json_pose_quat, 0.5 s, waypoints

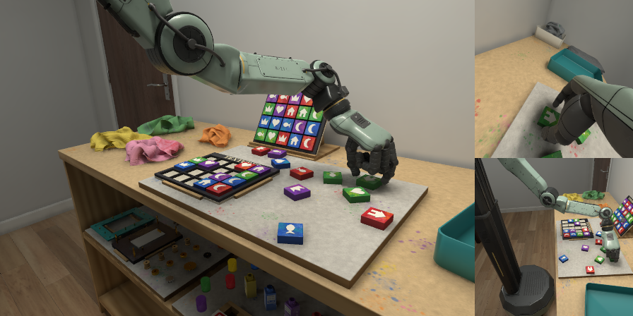R 697 -289 50, 17 -2 -98, -10 -99 0, 33, tips 20 20 149, 20 92 150, 8 53 89, -13 49 79. Base. Camera -26 -542 348, 68 65 -33, 68 -73 -5
{"arm": {"position": [0.697, -0.289, 0.050], "rotation": [0.004, 0.995, -0.050, 0.087], "gripper": 0.033, "thumb": [0.020, 0.020, 0.149], "index": [0.020, 0.092, 0.150], "middle": [0.008, 0.053, 0.089], "ring": [-0.013, 0.049, 0.079]}, "base": [0.000, 0.000, 0.000]}

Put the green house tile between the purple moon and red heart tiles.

{"arm": {"position": [0.696, -0.290, 0.039], "rotation": [0.004, 0.995, -0.053, 0.087], "gripper": 0.023, "thumb": [0.020, 0.026, 0.149], "index": [0.020, 0.085, 0.150], "middle": [0.008, 0.053, 0.090]}}
